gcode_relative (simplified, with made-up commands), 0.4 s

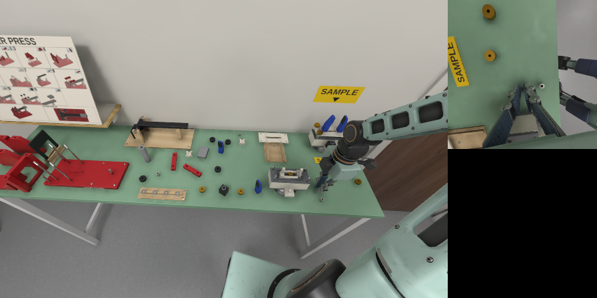R 420 -85 26, 0 0 -100, -94 -34 0, 11. Base. Camera -7 157 653, 61 18 -77, 29 -96 0

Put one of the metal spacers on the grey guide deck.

G91 G1 X-0.1 Y0.8 Z17.1 A0.0 B0.0 C0.0 S0.0
